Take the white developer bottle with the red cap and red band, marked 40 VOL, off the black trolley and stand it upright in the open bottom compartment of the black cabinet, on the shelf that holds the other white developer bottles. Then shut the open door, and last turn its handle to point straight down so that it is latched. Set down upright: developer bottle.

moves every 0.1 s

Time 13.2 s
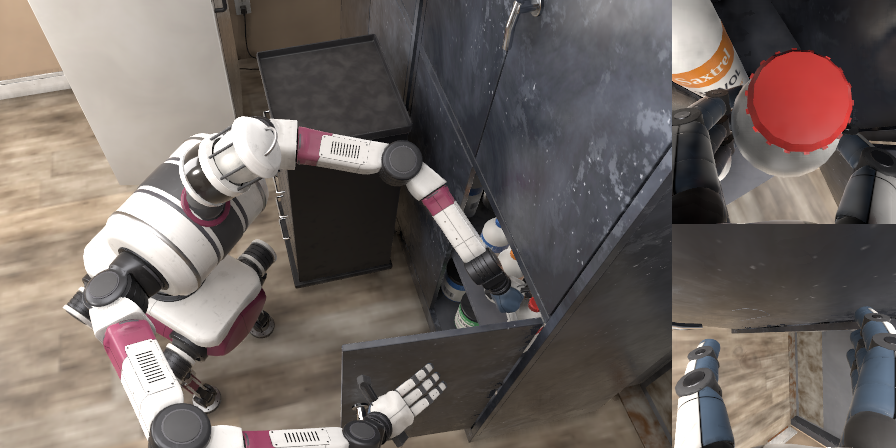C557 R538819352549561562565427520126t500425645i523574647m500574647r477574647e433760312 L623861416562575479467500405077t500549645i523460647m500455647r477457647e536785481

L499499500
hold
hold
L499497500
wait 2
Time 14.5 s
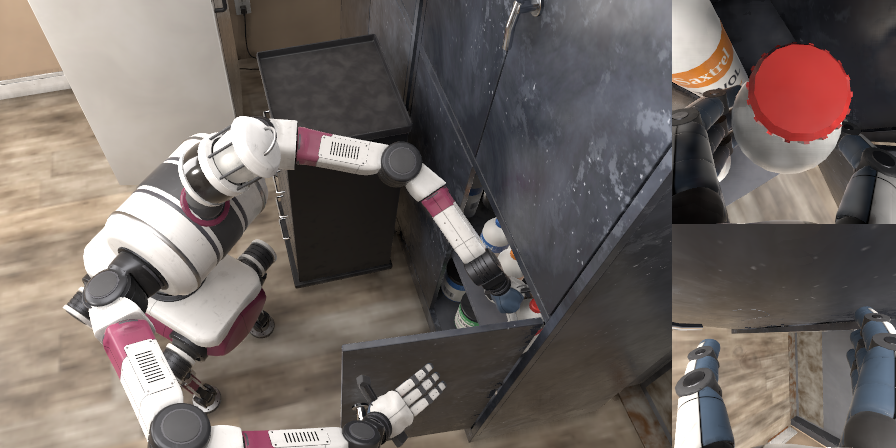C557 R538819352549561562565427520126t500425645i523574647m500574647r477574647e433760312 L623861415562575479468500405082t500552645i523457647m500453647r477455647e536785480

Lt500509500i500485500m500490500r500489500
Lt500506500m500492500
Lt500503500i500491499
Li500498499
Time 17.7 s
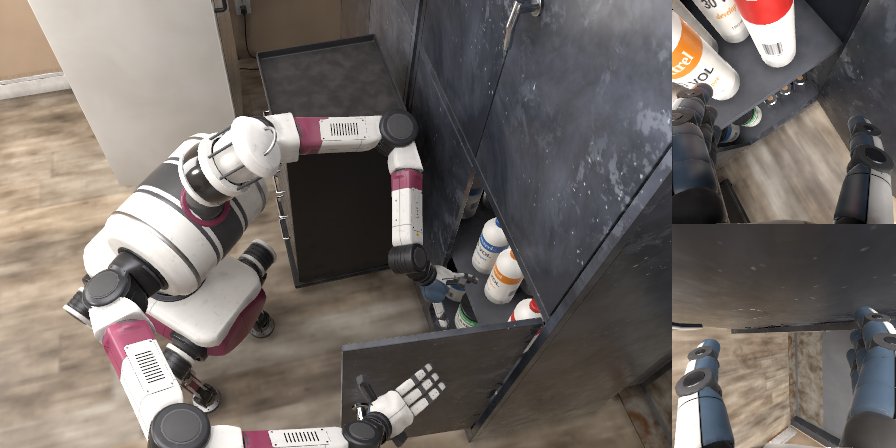C557 R538819352549561562565427520126t500425645i523574647m500574647r477574647e433760312 L576858424563577488460519411126t500576645i523426646m500426647r477426647e535784505

L466515525516507499500
L467515526517508499500
L467516526517508499500
L467516527517508499500
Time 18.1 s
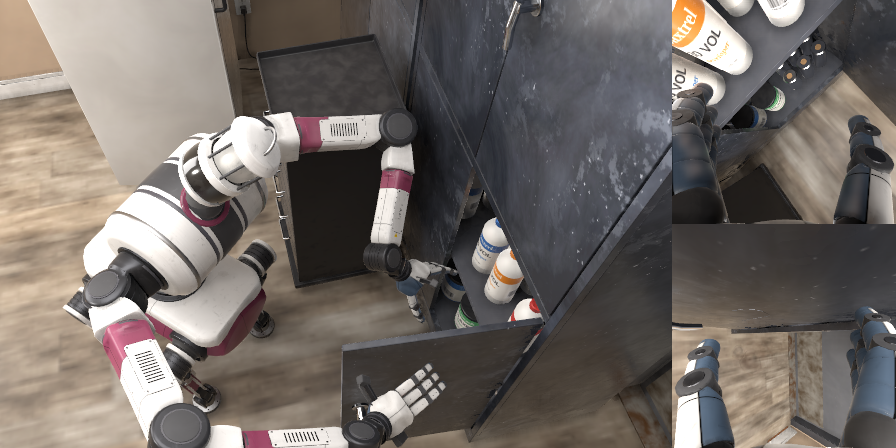C557 R538819352549561562565427520126t500425645i523574647m500574647r477574647e433760312 L562865435564577499450540423126t500576645i523426646m500426647r477426647e534784507

R500500501 L467517528517507499500e499507501
R499500507500499501500 L468517528516508499500e498510501
R497501513500498501500 L469517529516508499500
R496501518 L469517531516508499500
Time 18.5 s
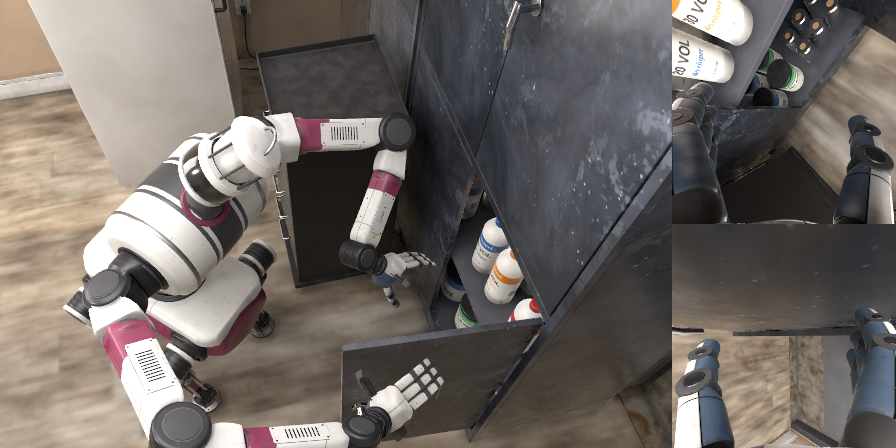C557 R537819355548561563565427521126t500425645i523574647m500574647r477574647e434759312 L550871446565576508444555438126t500576645i523426646m500426647r477426647e534788508

R495500521 L470517531516508499500
R495500526499499498500 L471517532517508499500
R496502531499499496500 L471518533517508499500
R497503539499498494500 L472518535516508499500
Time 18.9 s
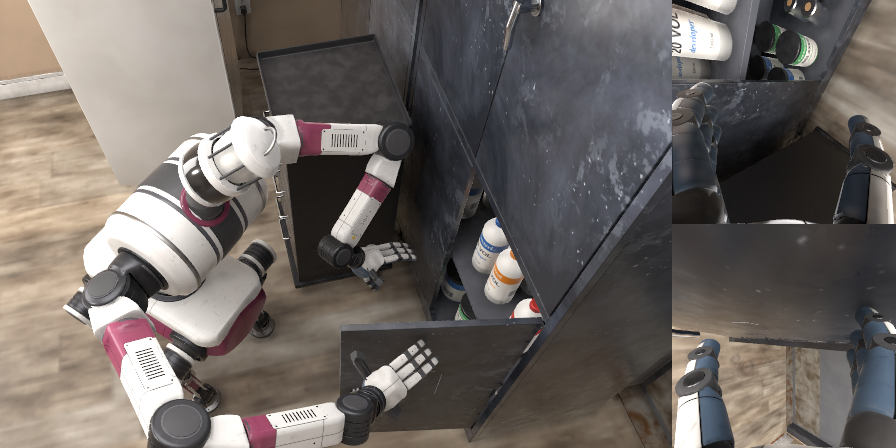C557 R535820367550560563562425522126t500425645i523574646m500574647r477574647e434757313 L536879462568571518438569463126t500576645i523426646m500426647r477426647e533792506

R500502541498498494500 L473518535515508499500
R504502542498498494500 L476516532514507499500
R507502543498498493500 L480514529513506499500
R511503543498498493500 L485512524511505500500e499509491
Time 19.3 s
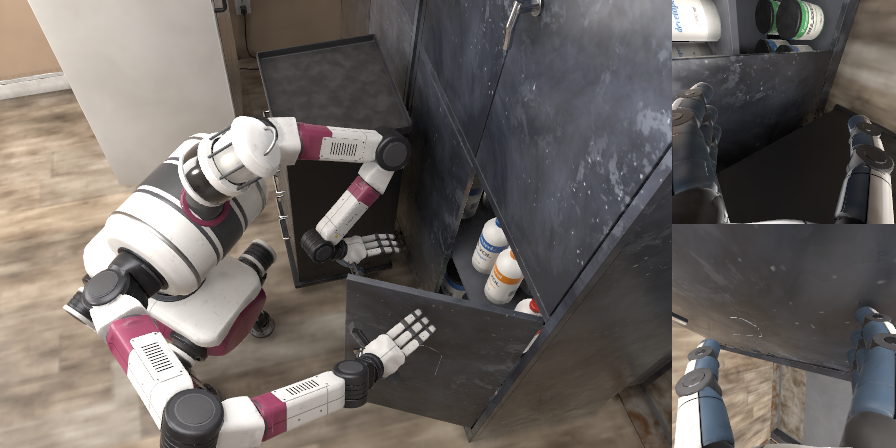C557 R537821385553557563554420526126t500425645i523574646m500574647r477574647e439756317 L527885475571566524436575484126t500576645i523426646m500426647r477426647e531799505

R514502542498498493500 L489509519508504500500e500505489
R518502541498499493500 L494505511504502500500e501502492
R521502540498499493500 Le500501497
R525502538498499493500
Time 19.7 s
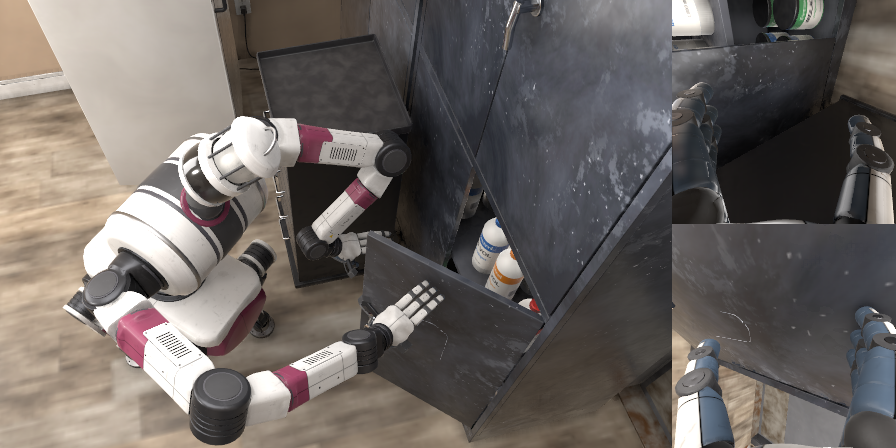C557 R546822402557553562546416529126t500425645i523574646m500574647r477574647e450757326 L524887479572564525436576490126t500576645i523426646m500426647r477426647e532800502

R528501536498499493500
R530501533497499493500
R531502530497499494500
R532501526497500493500
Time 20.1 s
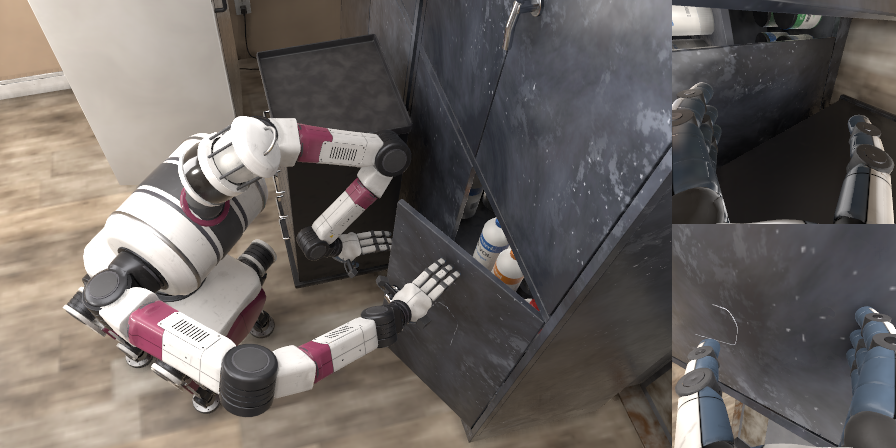C557 R556822415560551562538414533126t500425645i523574647m500574647r477574647e460760339 L524887479572565525436576489126t500576645i523426646m500426647r477426647e532800502

R532501523498500493500 L501500498
R532501519498500493500 L506503489501500500500
R531501516497500494500 L513507478502501500500
R527501512497500495500 L520510468503501500500
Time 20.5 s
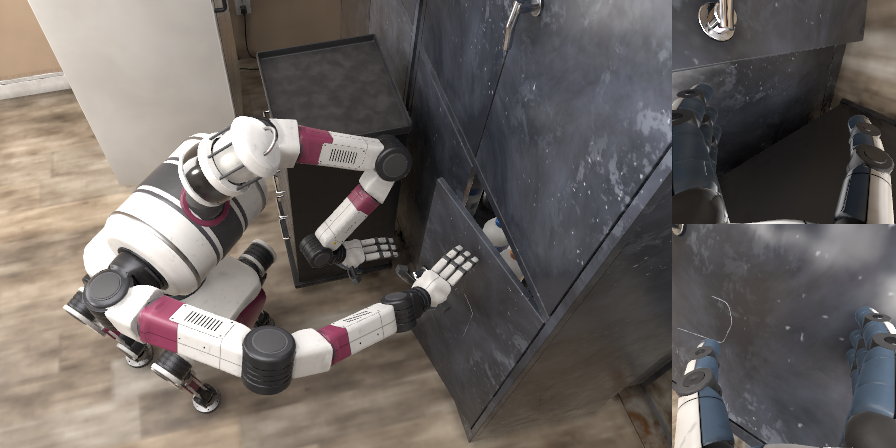C557 R571823424565547560529412537126t500425645i523574647m500574647r477574647e468768351 L528889473572564526436576492126t500576645i523426646m500426647r477426647e532800498

R524500509498500495500 L525511463503501500500
R519500506499500496500 L528512460503502500500
R516500504499500497500 L530512461503502500500
R511500503499501498500 L531511463502502500500
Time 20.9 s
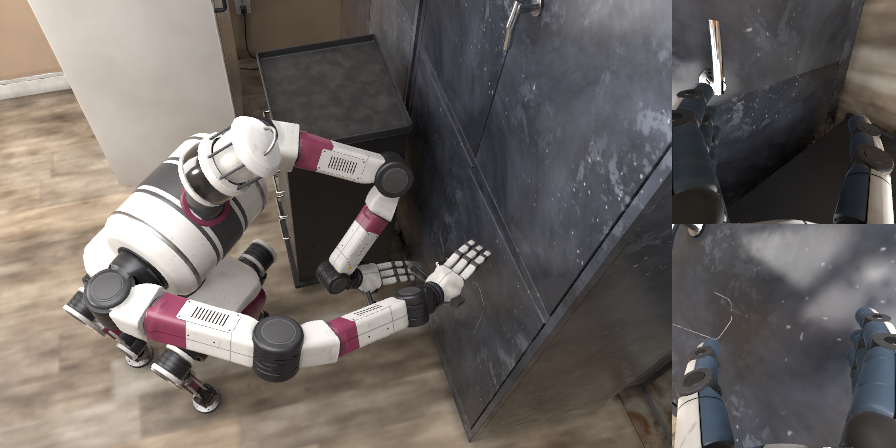C557 R579822427566545560525411539126t500425645i523574647m500574647r477574647e471774359 L540894456573562528436577497126t500576645i523426646m500426647r477426647e533801485

R507500502 L532510465502502500500e498503478
L529509470502502500500e497504482
R501500500 L525508475502502500500
L520505481
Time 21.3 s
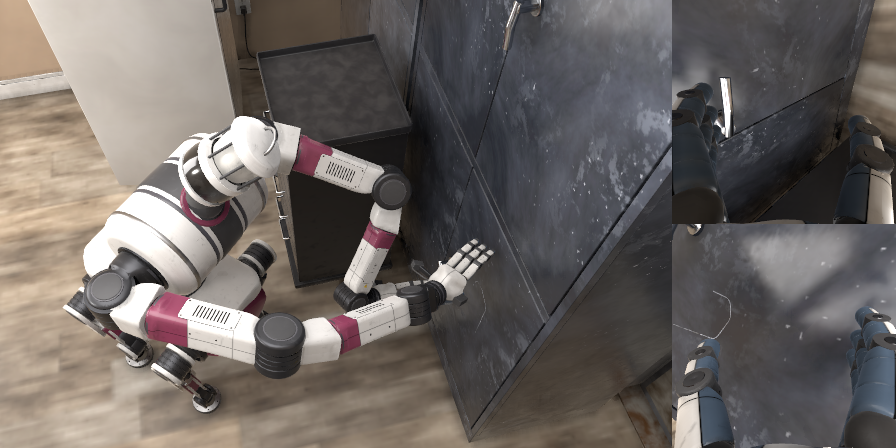C557 R580822427567544559525411539126t500425645i523574647m500574647r477574647e471775361 L552898445574561529436577501126t500576645i523426646m500426647r477426647e531802477

L514504487
L507502494500501500500
L502501498
hold
hold
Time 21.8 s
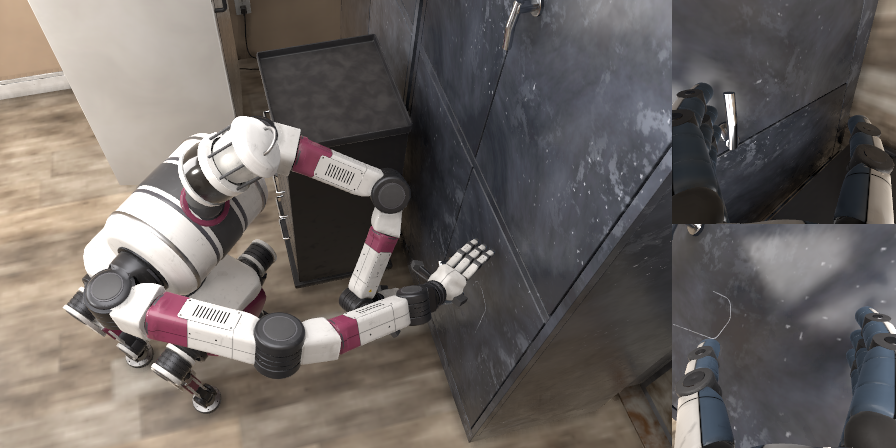C557 R580822427567544559525411539126t500425645i523574647m500574647r477574647e471775361 L555899442574561528436577501126t500576645i523426646m500426647r477426647e531803474

hold
hold
hold
R501500500
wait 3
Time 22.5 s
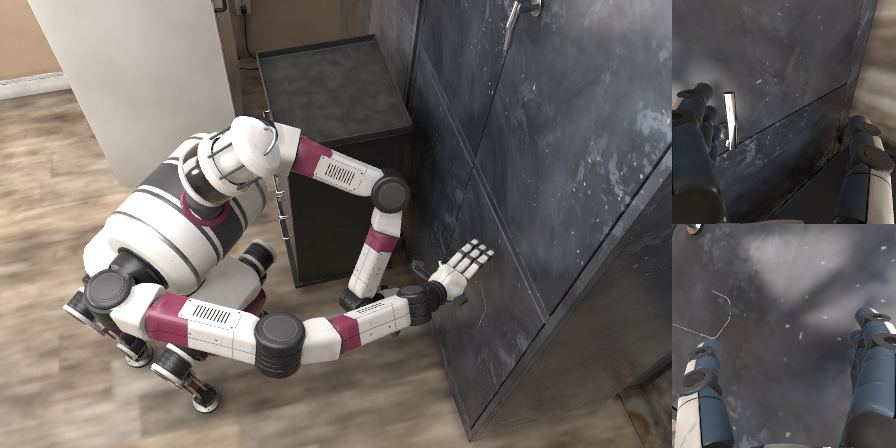C557 R580822427567544559525411539126t500425645i523574647m500574647r477574647e471775361 L555899442574561528436577501126t500576645i523426646m500426647r477426647e531803474

L511501503497501499500
L521502506494503499500
L526503508493504499500
R500500500 L526504507493504499500
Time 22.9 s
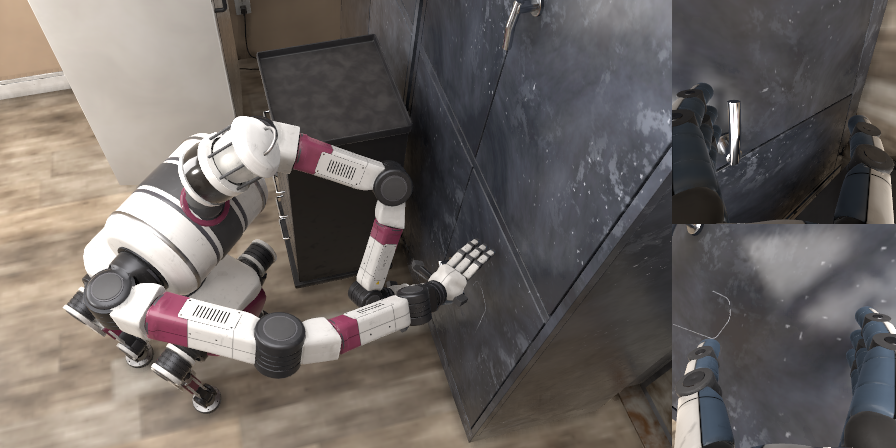C557 R580822427567544559525411539126t500425645i523574647m500574647r477574647e471775361 L563900444576562520437578498126t500576645i523426646m500426647r477426647e532801479

L524509507495503499500
L519514508497501499500
L509521507499500500500
L502525506501499500500
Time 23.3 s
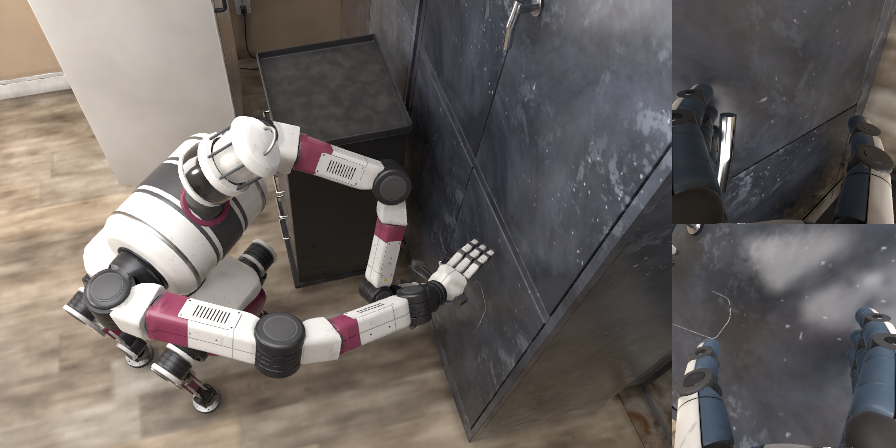C557 R580822427567544559525411539126t500425645i523574647m500574647r477574647e471775361 L570907447577562518438578496126t500576645i523426646m500426647r477425646e532803481

L498527509502498500500
L497525513502497500500
L496522517r500503501
R500500500 L496519519501498501500e493514507
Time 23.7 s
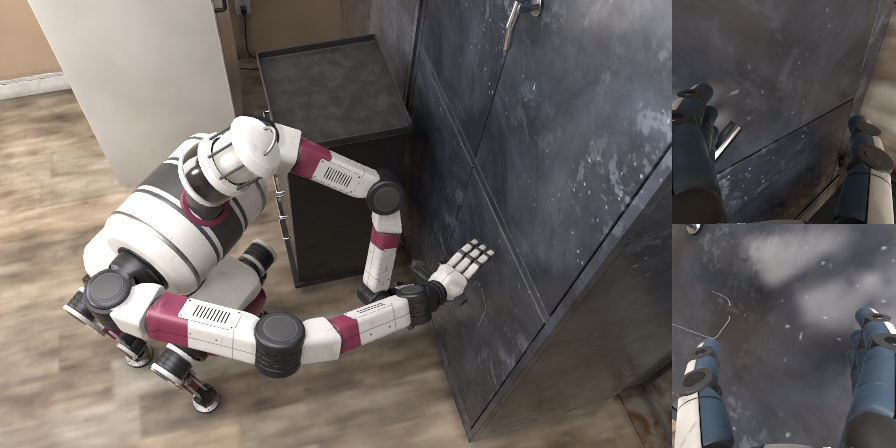C557 R580822427567544559525411539126t500425645i523574647m500574647r477574647e471775361 L569916453576561522438578496126t500576645i523426646m500426647r477424646e528811479

L496515519502498501500r500504501e495511508
L496510517r500504501
L496506514501499500500
L497503511r500503501
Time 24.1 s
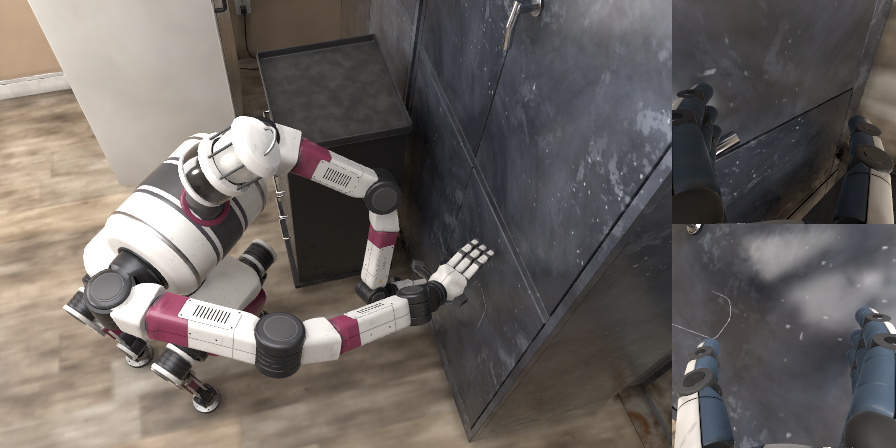C557 R580823427567544559525411539126t500425645i523574647m500574647r477574647e471775361 L567920460575561525438578497126t500576645i523426646m500426647r477427646e527814482

L499501506500499500500
R499500499 L499500502
R492499495 L495497495
R483498489 L489493487r500502502
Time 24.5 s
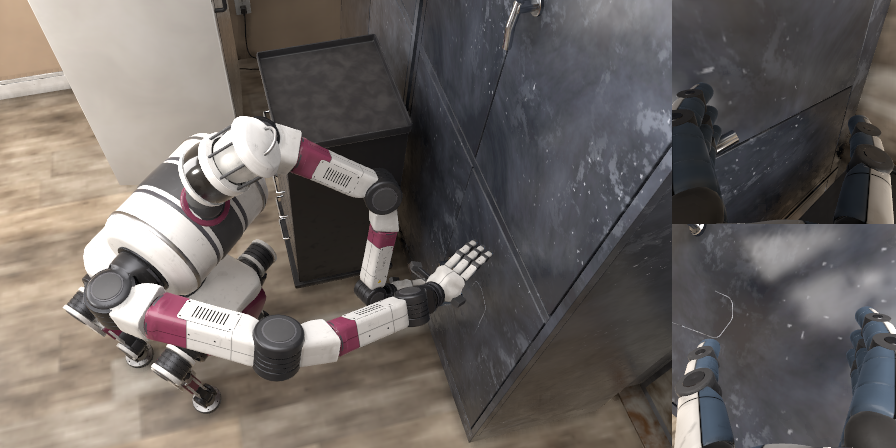C557 R578822426567544559525411539126t500425645i523574647m500574647r477574647e471774359 L565920459575561525437578497126t500576645i523426646m500426647r477427647e527814482

R473496483 L476486480
R468497481 L464481478r500499500
R466497479500499500500 L456480481
R466497479 L454483485
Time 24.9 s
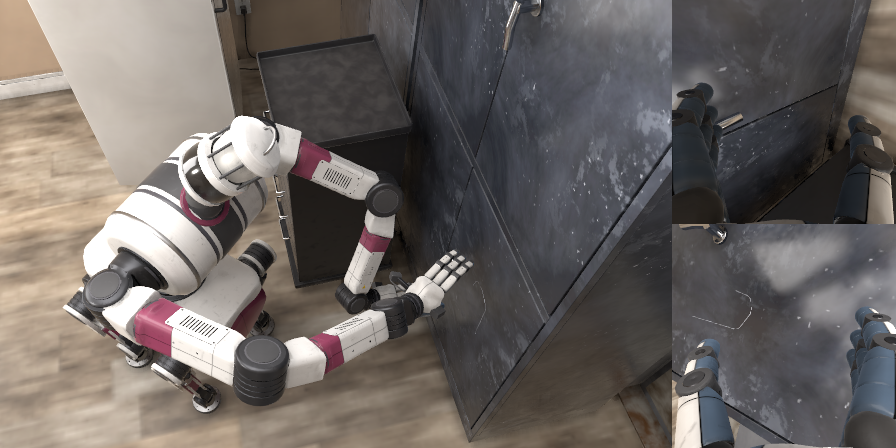C557 R565821418567544559524411539126t500425645i523574647m500574647r477574647e465766345 L550912451575561525438578496126t500576645i523426646m500426647r477427647e527812478

R471497482 L459488488r500499499e496505492
R477498487 L468492491
R487499493 L482497495
L493499498
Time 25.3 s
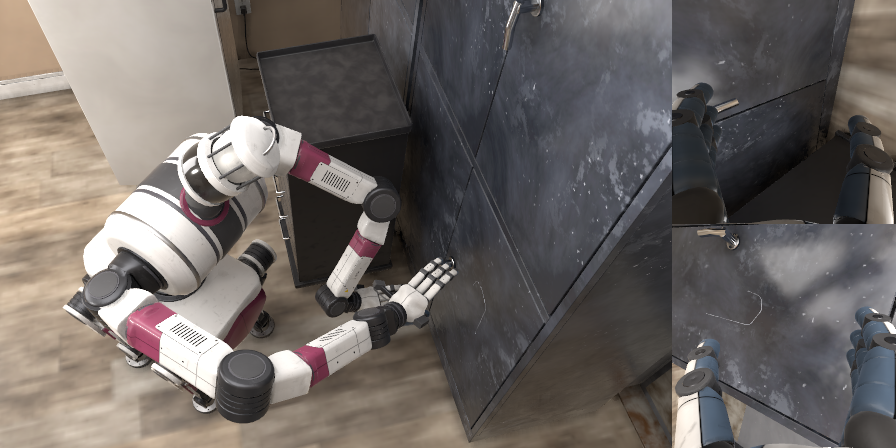C557 R557820413567544559524411539126t500425645i523574647m500574647r477574647e459761336 L539909447575561525438578496126t500576645i523426646m500426647r477426647e526814475

hold
hold
hold
hold
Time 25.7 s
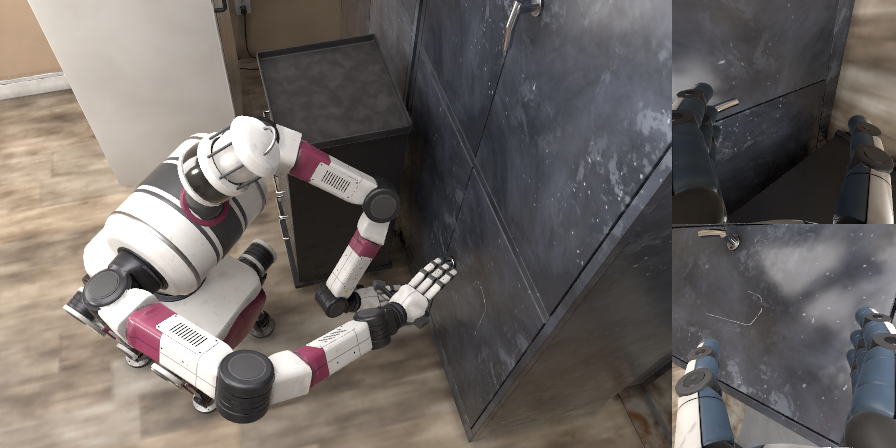C557 R557820413567544560524411539126t500425645i523574647m500574647r477574647e459761336 L539909447575561525438578496126t500576645i523426646m500426647r477426646e526814475

hold
hold
hold
hold
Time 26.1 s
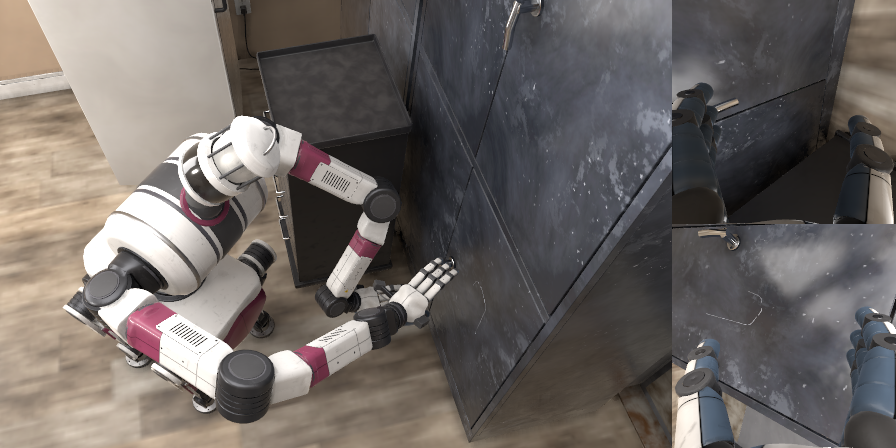C557 R557820413567544560524411539126t500425645i523574647m500574647r477574647e459761336 L539909447575561525438578496126t500576645i523426646m500426647r477426646e526814475

done
